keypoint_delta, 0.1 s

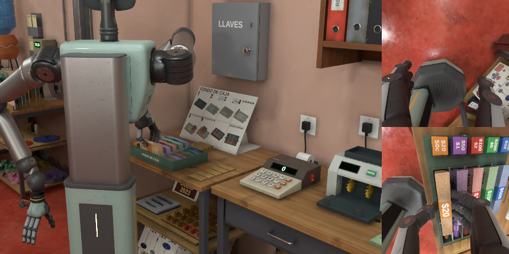R -193 629 2040, 19 97 15, 73 -24 64, 18, tips 0 -20 145, 23 16 146, 0 16 146, -23 16 147. L -637 945 1767, 0 100 0, 39 0 92, 126, tips 0 76 145, 23 -74 147, 0 -74 147, -23 -74 147. Base. Camera 1518, 0 26 96, 100 0 0

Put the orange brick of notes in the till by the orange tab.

R499505499511496510489503491t500523490i500487495m500487495r500486495 L500500500500500500500500500 B500500500
